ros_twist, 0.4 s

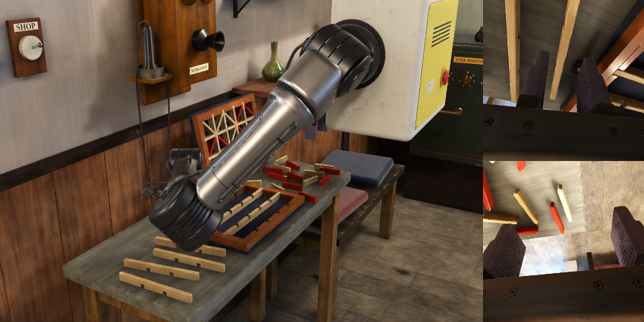R 370 -470 133, 0 0 -100, 0 -100 0, 94. L 403 206 57, 0 0 -100, 21 -98 0, 32. Camera -315 1119 668, 49 -80 -35, -85 -53 -1

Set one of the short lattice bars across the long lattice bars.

right_twist: {linear: {x: 0.000, y: 0.000, z: 0.000}, angular: {x: 0.00, y: 0.00, z: 0.00}}
right_gripper: {position: 0.094}
left_twist: {linear: {x: 0.006, y: 0.002, z: -0.052}, angular: {x: 0.00, y: 0.00, z: 0.00}}
left_gripper: {position: 0.025}
